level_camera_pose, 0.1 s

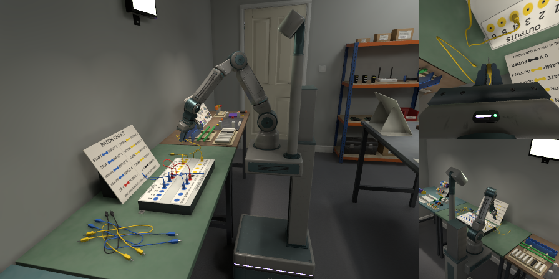R -183 470 1398, -35 91 22, -55 -1 -84, 11. Base. Camera 639, -1 32 95, 100 5 0
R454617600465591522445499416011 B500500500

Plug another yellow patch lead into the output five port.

R457619592450585518466500406000
